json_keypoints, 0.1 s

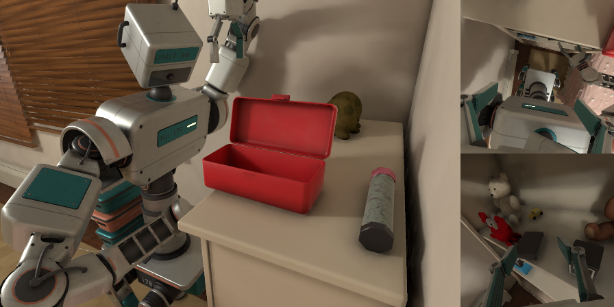R 522 -79 96, 68 61 -42, 65 -76 -5, 84. L 336 71 572, 0 0 -100, 0 -100 0, 144. Camera 776 -701 635, -47 80 -38, 87 49 -5
{"right": {"points": [440.9, -151.9, 146.5, 488.5, -39.8, 99.1, 555.6, -118.6, 93.5]}, "left": {"points": [335.9, 70.2, 692.0, 335.9, -11.5, 571.8, 335.7, 152.5, 572.2]}}

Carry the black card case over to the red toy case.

{"right": {"points": [442.6, -88.6, 144.5, 505.3, 8.4, 83.2, 556.5, -81.7, 80.7]}, "left": {"points": [335.8, 70.5, 691.9, 335.6, -11.3, 571.8, 335.5, 152.7, 572.0]}}
